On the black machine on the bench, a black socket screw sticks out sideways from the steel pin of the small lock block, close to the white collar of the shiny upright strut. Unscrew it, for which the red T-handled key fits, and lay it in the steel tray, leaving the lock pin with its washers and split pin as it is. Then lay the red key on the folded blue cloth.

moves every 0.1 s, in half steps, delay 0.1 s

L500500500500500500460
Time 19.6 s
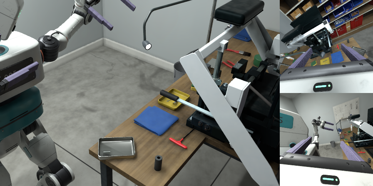C535 R418600437542507591581542459128e364666371 L490609532576549458439533428128e436634608

L505512491500500502460
L509532479498500502460
L517554462497500504460
L524574449497500508460
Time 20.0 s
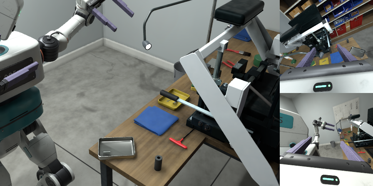C535 R418600437542507591581542459128e364666371 L491614529575550457438532428088e438636607

L527584442497498508460
L527586442497498508460
L527586444497500508464
L530588446497500508500
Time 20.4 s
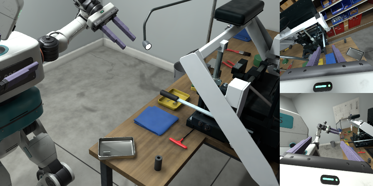C535 R418600437542507591581542459128e364666371 L497632516573554457437526427048e441639606

L530588448497500508500
L530588448497500508500
L532588450495500509500
L535588453495498509500
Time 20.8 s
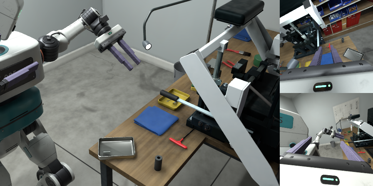C535 R418600437542507591581542459128e364666371 L504651505569557456436520426035e445639604

L535588457497498508500
L535590457497500508500
L538590461497500508500
L540590465497498508500
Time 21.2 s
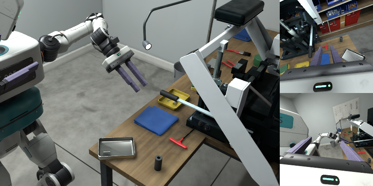C535 R418600437542507591581542459128e364666371 L511671495565561454435514425035e453642599

L540590469497498508500
L543592473497498508500
L543592477497498506500
L543592477497500506500
